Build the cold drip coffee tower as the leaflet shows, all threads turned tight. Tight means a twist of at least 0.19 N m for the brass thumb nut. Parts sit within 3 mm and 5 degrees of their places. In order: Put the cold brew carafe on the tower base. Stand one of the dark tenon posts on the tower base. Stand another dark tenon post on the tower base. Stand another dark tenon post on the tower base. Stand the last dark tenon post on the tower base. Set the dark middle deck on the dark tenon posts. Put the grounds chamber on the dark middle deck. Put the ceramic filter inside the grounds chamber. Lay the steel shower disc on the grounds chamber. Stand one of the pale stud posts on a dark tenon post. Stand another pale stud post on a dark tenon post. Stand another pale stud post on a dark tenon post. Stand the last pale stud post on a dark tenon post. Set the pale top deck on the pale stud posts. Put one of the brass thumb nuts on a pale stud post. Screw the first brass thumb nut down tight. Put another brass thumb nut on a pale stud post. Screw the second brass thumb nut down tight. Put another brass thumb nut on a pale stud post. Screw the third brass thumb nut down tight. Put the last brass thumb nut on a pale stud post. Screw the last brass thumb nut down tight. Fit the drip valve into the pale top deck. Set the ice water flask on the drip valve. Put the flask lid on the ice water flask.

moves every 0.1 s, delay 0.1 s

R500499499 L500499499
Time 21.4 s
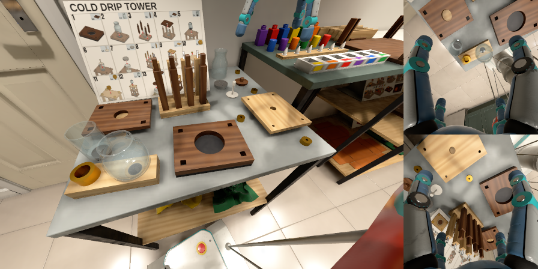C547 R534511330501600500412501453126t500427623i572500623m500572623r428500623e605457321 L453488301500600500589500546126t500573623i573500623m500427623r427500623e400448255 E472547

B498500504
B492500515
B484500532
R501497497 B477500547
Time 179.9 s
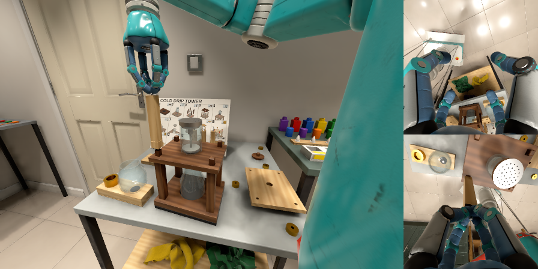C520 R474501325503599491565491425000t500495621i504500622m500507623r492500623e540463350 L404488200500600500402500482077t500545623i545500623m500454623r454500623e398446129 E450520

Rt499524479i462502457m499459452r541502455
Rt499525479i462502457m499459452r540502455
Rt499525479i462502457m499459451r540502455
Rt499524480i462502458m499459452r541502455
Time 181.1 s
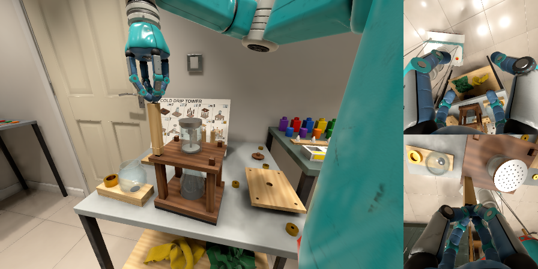C520 R474506325504599491565490424000t500495621i504500623m500506623r493500623e540465350 L404488200500600500402500482077t500545623i545500623m500454623r454500623e398446129 E450520

R500502500t499524480i462502458m498459451r541502455
R501500499t499524481i462502458m498459452r541502455
Rt499524481i462502458m498459452r541502455
Rt499524481i462502458m498459452r541502455
Rt499524480i462502458m498459449r541502454
Rt499523480i462503458m498459451r541502454
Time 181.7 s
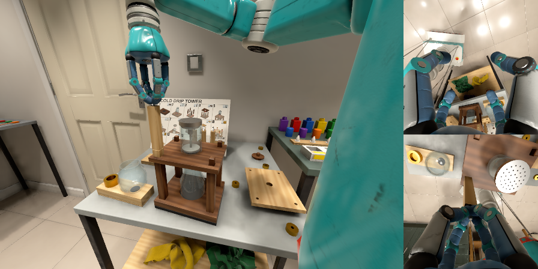C520 R474506325504599491565490424000t500495621i504500622m500506623r492500623e540465350 L404488200500600500402500482077t500545623i545500623m500454623r454500623e398446129 E450520

Rt499518486i468502471m498465466r535502468
Rt500507496i487501492m499485491r514501492
Rt500499500i501500500m500501500r499500500
Rt500498500i502500500m500502500r498500500
Rt500497500i503500500m500503500r497500500
Rt500496499i503500499m500503499r497500499
Rt500490501i511500500m500508500r493500500
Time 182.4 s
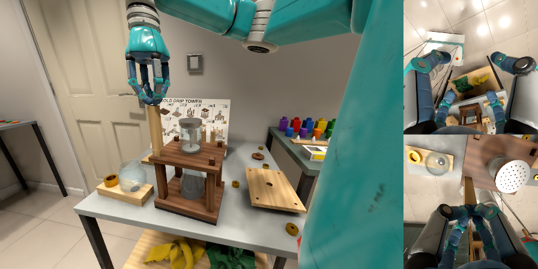C520 R474507325504599491565490424004t500493621i507500623m500510624r489500623e540465350 L404488200500600500402500482077t500545623i545500623m500454623r454500623e398446129 E450520

Rt500493501i509500500m500507500r494500500
Rr496500500
Rt500498501
R500497500
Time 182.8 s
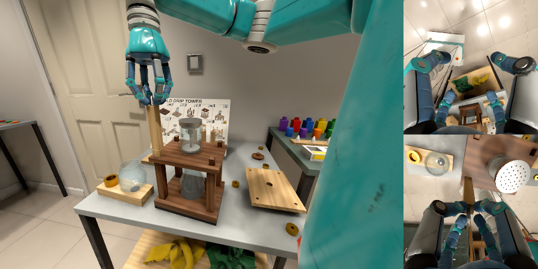C520 R474507325504599491565490424018t500485622i515500623m500516623r484500623e540465350 L404488200500600500402500482077t500545623i545500623m500454623r454500623e398446129 E450520

R500489501
R501480503
R502474510
R505475519
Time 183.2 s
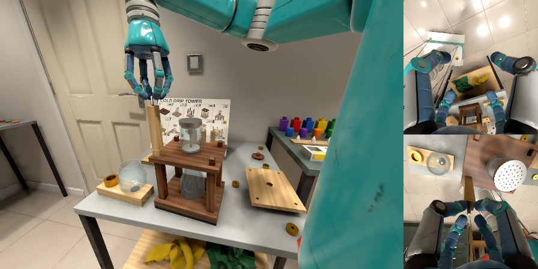C520 R474503325504599491565490424020t500484623i516500623m500517623r484500623e540464350 L404488200500600500402500482077t500545623i545500623m500454623r454500623e398446129 E450520

R509491534501502501500
R514509546503504501500
R517520552503504501500
R517523553503504501500
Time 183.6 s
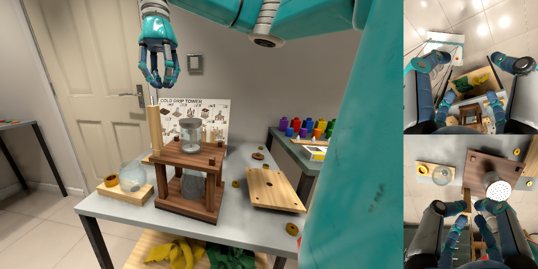C520 R477499339503600492562492422020t500484623i516500623m500517623r484500623e546462350 L404488200500600500402500482077t500545623i545500623m500454623r454500623e398446129 E450520

R516523554503504501500
R516523554503503501500
R517524554503503501500
R517523552503504501500
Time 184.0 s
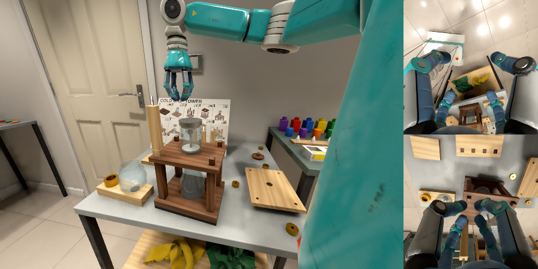C520 R484510363502600495558495419020t500484623i516500623m500517623r484500623e553466351 L404488200500600500402500482077t500545623i545500623m500454623r454500623e398446129 E450520

R516522549503504501500
R514522545503504501500
R511523535
R508523524502501500500
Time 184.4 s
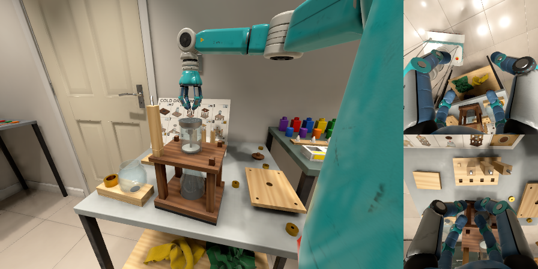C520 R491520384500600499554499416020t500484623i516500623m500517623r484500623e555471351 L404488200500600500402500482077t500545623i545500623m500454623r454500623e398446129 E450520

R504520512
R501516503
R500508500
hold
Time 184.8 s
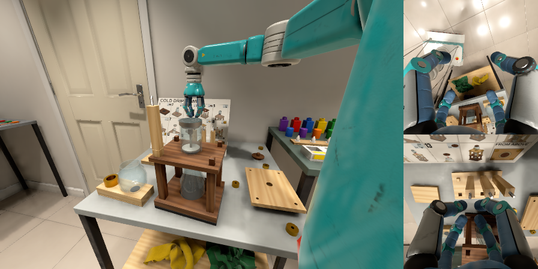C520 R493529391500600500553500415020t500484623i516500623m500517623r484500623e553475351 L404488200500600500402500482077t500545623i545500623m500454623r454500623e398446129 E450520

hold
hold
hold
R501507500
R501515501
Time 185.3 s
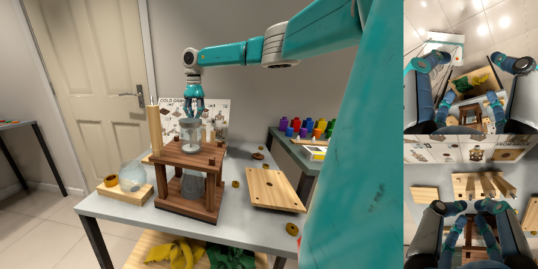C520 R493530391500600500553500415020t500484623i516500623m500517623r484500623e553475351 L404488200500600500402500482077t500545623i545500623m500454623r454500623e398446129 E450520

R501522501500499500500
R500523500
R500519499
R500512500
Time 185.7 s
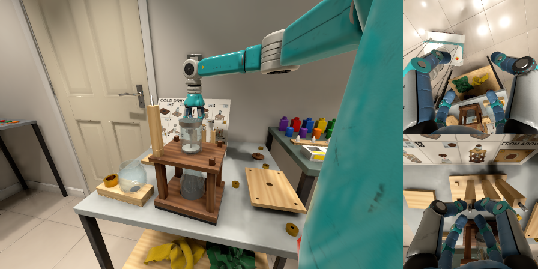C520 R493540391500600500554500416020t500484623i516500623m500517623r484500623e553479351 L404488200500600500402500482077t500545623i545500623m500454623r454500623e398446129 E450520

R501506500
hold
hold
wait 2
Rt500504500i496500500m500495499r503500500
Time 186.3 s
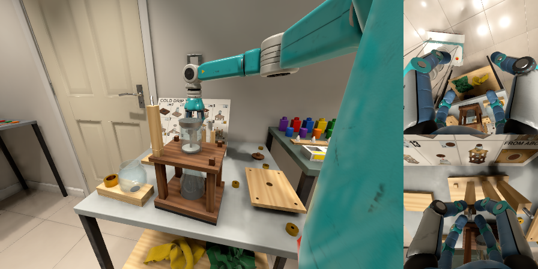C520 R493543391500600500554500416020t500484623i516500623m500517623r484500623e552481351 L404488200500600500402500482077t500545623i545500623m500454623r454500623e398446129 E450520

Rm500495499r504500500
Rt500505500i496500500m500495500
Rt500505500i495500500m500496500r504500500
Rt500504500i495500500m500496500r504500500
Rt500505500i495500500m500495500r504500500
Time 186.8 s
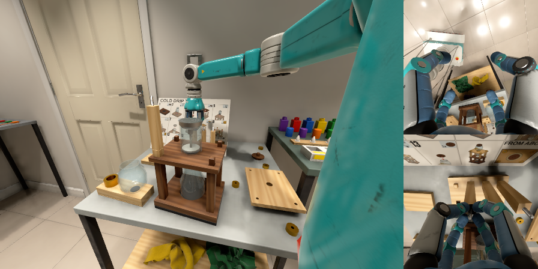C520 R493543391500600500554500416010t500489623i512500623m500512623r487500623e552481351 L404488200500600500402500482077t500545623i545500623m500454623r454500623e398446129 E450520

Rt500505500i495500500m500495500r505500500
Rt500505500i495500500m500495500r505500500
Rt500500499i494500500m500499500r503500500
Rt500512492i482500488m500481488r517500489
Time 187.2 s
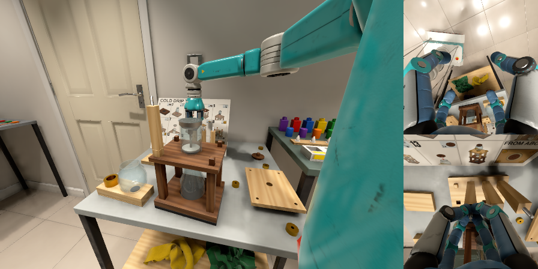C520 R493543391500600500554500416003t500493624i508500624m500509624r491500624e552481351 L404488200500600500402500482077t500545623i545500623m500454623r454500623e398446129 E450520

Rt500524481i468500471m500466470r532500471
Rt500526480i467500467m500465467r535500467
R500497499t500522483i472500474m500469472r532500471
R500489499i473500476m500470474
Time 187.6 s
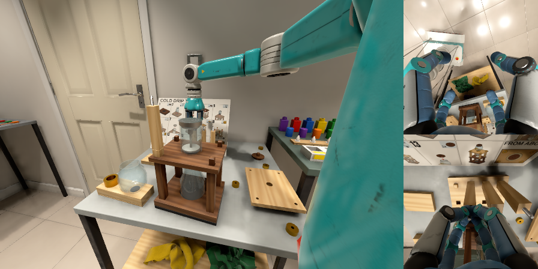C520 R493543391500600500554500416000t500495622i504500622m500506622r491500623e552481351 L404488200500600500402500482077t500545623i545500623m500454623r454500623e398446129 E450520

R500479500
R501469500
R501460499
R501449499t500521484i472500474m499470474
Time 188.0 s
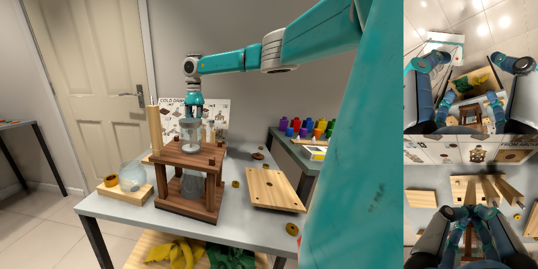C520 R493535391500600500554500416000t500495622i504500622m500506622r491500623e553477351 L404488200500600500402500482077t500545623i545500623m500454623r454500623e398446129 E450520

R501442498
R503439494
R506441486
R512447473499501500500e517474496
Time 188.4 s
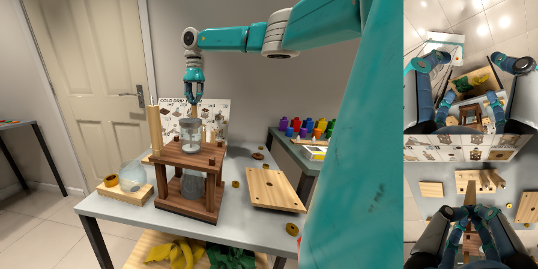C520 R493512390500600501553501416000t500494622i504500622m500506622r492500623e553468351 L404488200500600500402500482077t500545623i545500623m500454623r454500623e398446129 E450520

R516456461499502500500
R521470451500504500500t500523483i470500472m499468472r534500469
R523483445500504500500t500525479i467500466m499465466r537500464
R524493442499504500500t500528476i465500461m499464462r539500459
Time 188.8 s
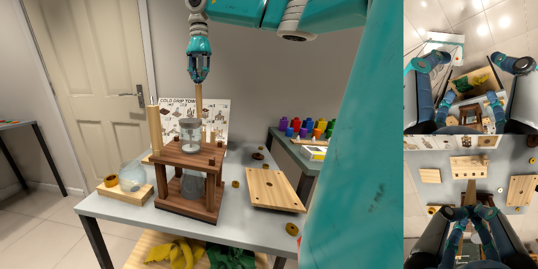C520 R499494375500600501551501414000t500494622i504500622m500506622r491500623e564458348 L404488200500600500402500482077t500545623i545500623m500454623r454500623e398446129 E450520

R523498441499504500500t499529473i464500458m499463459r540500456
R522501444499505500500t499529474m499463460
R520503449499505500500m499463460
R517508459
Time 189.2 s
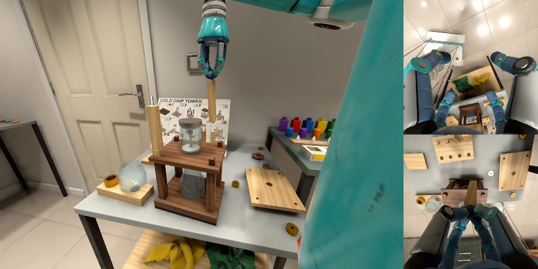C520 R509492351500600501545501411000t500494622i504500621m500505622r492500622e579454343 L404488200500600500402500482077t500545623i545500623m500454623r454500623e398446129 E450520

R512512471
R506514484
R502513495t499527476i465500463m499465464r538499460
R500508499t499523483i471500473m499471475r533499470
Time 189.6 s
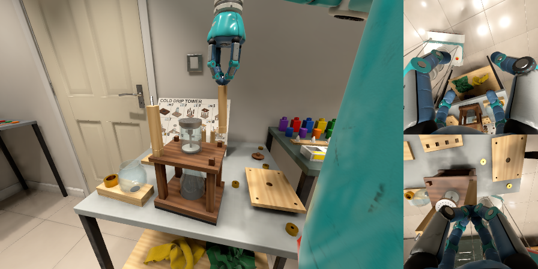C520 R514497338500600501543501410000t500494622i504500621m500505622r492500622e586452339 L404488200500600500402500482077t500545623i545500623m500454623r454500623e398446129 E450520

Rt499522484i472500475m499472477r532499472
Rt499522484m499472477r532499472
Rt499521484m499471475r533499471
Rt499521484m498470474r533499471
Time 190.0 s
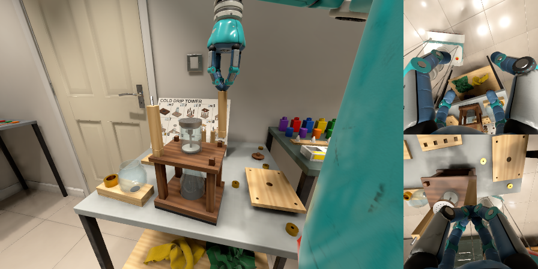C520 R514499338500600501543501410000t500495622i504500621m500507622r491500623e586452339 L404488200500600500402500482077t500545623i545500623m500454623r454500623e398446129 E450520

Rt499521484m498471475r533499471
Rt499521484m498471476r533499471
Rt499522484m498471476r533499472
Rt499521485m498470475r533499471
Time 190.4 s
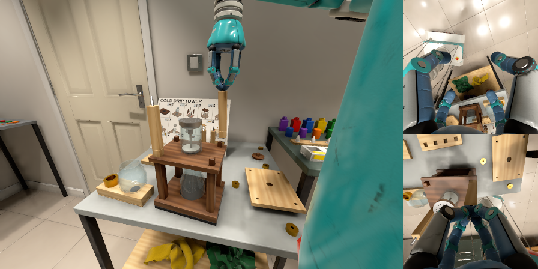C520 R514499338500600501543501410000t500495622i504500621m500506622r491500623e586452339 L404488200500600500402500482077t500545623i545500623m500454623r454500623e398446129 E450520

R501500500500499501500t499521485m498470475r533499471
R501501500499499502500m498471476r533499471
R502502500499498503500t499522484m498471476r533499471
R502502500499497504500t499522484m498471476r533499471
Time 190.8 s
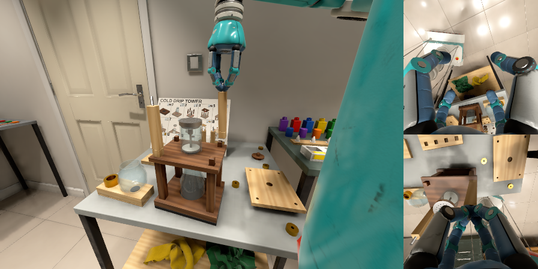C520 R514500338499600500544501410000t500494623i504500621m500506622r492500623e587452338 L404488200500600500402500482077t500545623i545500623m500454623r454500623e398446129 E450520

R502502500t499521484m498470475r533499470
R501501500500499502500t499521485m498470475r533499471
Rt499521484i471500474m498470475r533499471
Rt499522484m498472476r533499471
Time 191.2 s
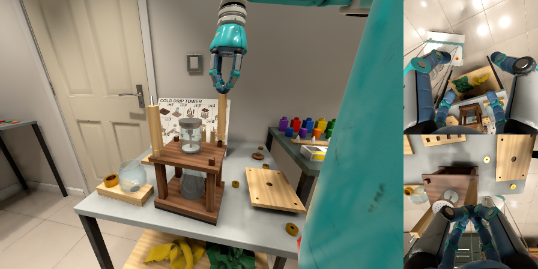C520 R515501338494600499547502412000t500494623i504500621m500506622r491500623e590451337 L404488200500600500402500482077t500545623i545500623m500454623r454500623e398446129 E450520

Rt500523482m498471476r533498470
Rm498471476r533498471
Rt500522483m498470475r533498470
Rm498470474r533498470
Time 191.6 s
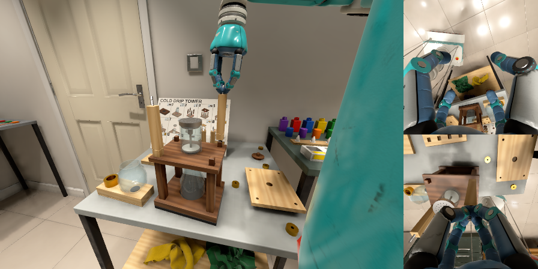C520 R515501338494600499547502412000t500495622i504500621m500507623r491500623e590451336 L404488200500600500402500482077t500545623i545500623m500454623r454500623e398446129 E450520

Rm498470474r533498470
Rm498470475r533498471
R501499499m498472477r533498471
R502499499498500501500m497472477r533498471
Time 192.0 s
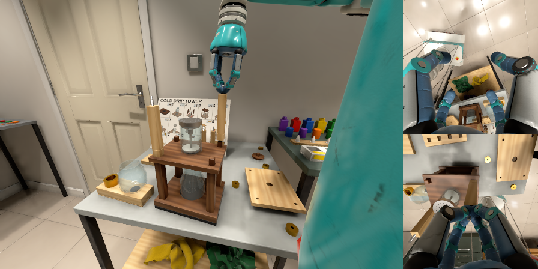C520 R515501338494600499547502412000t500494623i504500621m500506622r491500623e590451336 L404488200500600500402500482077t500545623i545500623m500454623r454500623e398446129 E450520

Rm497472477r533498471
Rm497471476r533498470
Rm497472477r533498471
Rm497472477r533498471
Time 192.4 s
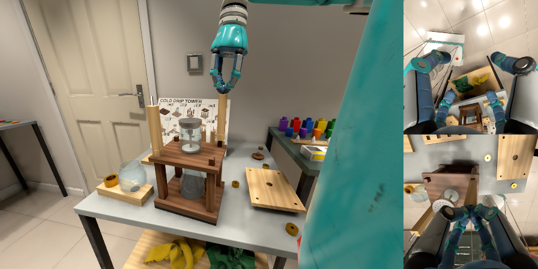C520 R515501338493600497547501412000t500494623i504500621m500506622r491500623e591451336 L404488200500600500402500482077t500545623i545500623m500454623r454500623e398446129 E450520

Rm497472477r533498471
Rm497471476r533498470
Rm497472477r533498470
Rm497472477r533498470
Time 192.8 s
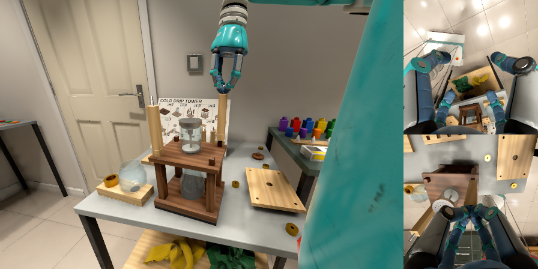C520 R515501338493600497547501412000t500494623i504500621m500506622r491500623e591451336 L404488200500600500402500482077t500545623i545500623m500454623r454500623e398446129 E450520

Rm497472477r533498471
R501499500499501500500m497471477r533498471
R500501500500502500500m497470476r533498470
R500503500500503500500m497470475r533498470
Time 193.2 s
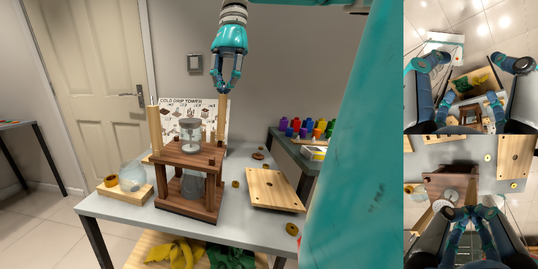C520 R515501338493600497546500411000t500495622i504500621m500507623r491500623e591451336 L404488200500600500402500482077t500545623i545500623m500454623r454500623e398446129 E450520

R500504500m497472477r533498470
R500504500m497472477r533498470
R500507500t500524481i470500472m497470475r534498468
R501510500t500526478i467500467m497467469r537498463
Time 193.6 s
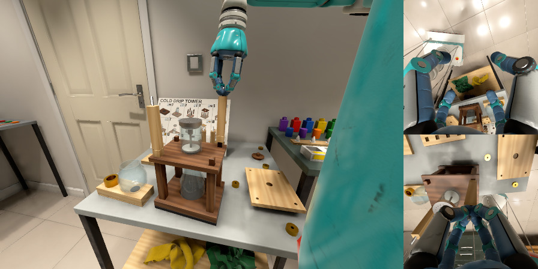C520 R515503338493600497544500410000t500494622i504500621m500506622r492500622e591451336 L404488200500600500402500482077t500545623i545500623m500454623r454500623e398446129 E450520

R501510500500500500500t500529474i465500462m497465465r539498457
R500505500t500525480i469500471m497470474r535498466
R500502499t500523483i471500475m496473478r533498471
Rm496472478r533498471
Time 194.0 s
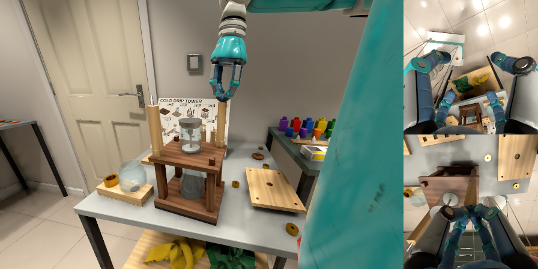C520 R515507338493600497544500410000t500494622i504500621m500506622r492500622e591452336 L404488200500600500402500482077t500545623i545500623m500454623r454500623e398446129 E450520

Rm496473479r533498471
Rt500524481i470500472m496471476r535498468
Rt500527478i467500467m497467471r537498463
Rt500525479i468500468m496467470r537498463
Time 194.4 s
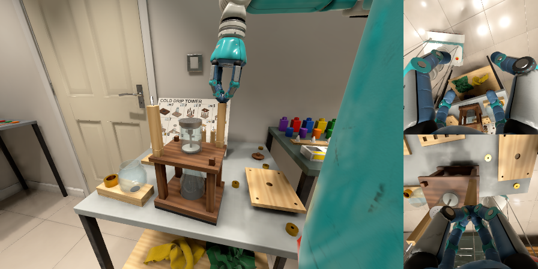C520 R515507338493600497544500410000t500494623i504500621m500506622r491500623e591452336 L404488200500600500402500482077t500545623i545500623m500454623r454500623e398446129 E450520

Rt500517488i476500481m498476483r528498478
Rt500506496i491500494m499491495r511499494
Rt500499500i501500500m500501500r499500500
Rt500499499i502500500m500503500r498500500
Rt500497500i503500500m500503500r498500500
Rt500497500i504500500m500504500r497500500
Rt500492500i509500501m500508500r493500499
Ri509500501r494500499
